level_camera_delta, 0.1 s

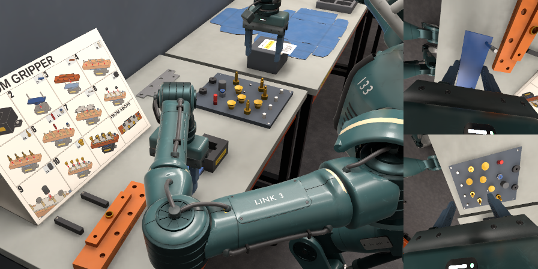R 169 530 1081, 1 100 0, -89 0 46, 74. L -45 629 670, 0 100 -1, -93 0 38, 50. Base. Camera 699, 0 60 80, 100 0 0

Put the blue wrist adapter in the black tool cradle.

R500500500 L501492556501503500490 B500500500
